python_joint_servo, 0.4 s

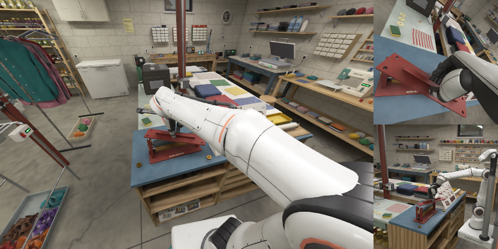R joints -24 -13 116 -48 62 42, 529 128 223, 0 0 -100, 94 -34 0, 12, tips 21 50 176, 33 83 178, 8 84 178, -15 60 80, -31 60 72. Torso joints 457. Base. Camera 26 143 676, 77 -13 -62, -16 -99 0
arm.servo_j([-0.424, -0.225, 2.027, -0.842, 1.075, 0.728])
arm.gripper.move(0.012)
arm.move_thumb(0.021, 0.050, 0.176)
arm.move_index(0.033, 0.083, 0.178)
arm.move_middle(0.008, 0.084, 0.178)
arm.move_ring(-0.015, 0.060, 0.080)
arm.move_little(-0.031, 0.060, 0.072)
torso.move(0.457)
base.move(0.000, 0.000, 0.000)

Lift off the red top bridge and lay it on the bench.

arm.servo_j([-0.423, -0.231, 1.982, -0.839, 1.128, 0.678])
arm.gripper.move(0.000)
arm.move_thumb(0.025, 0.079, 0.165)
arm.move_index(0.031, 0.069, 0.173)
arm.move_middle(0.008, 0.069, 0.171)
arm.move_ring(-0.015, 0.061, 0.079)
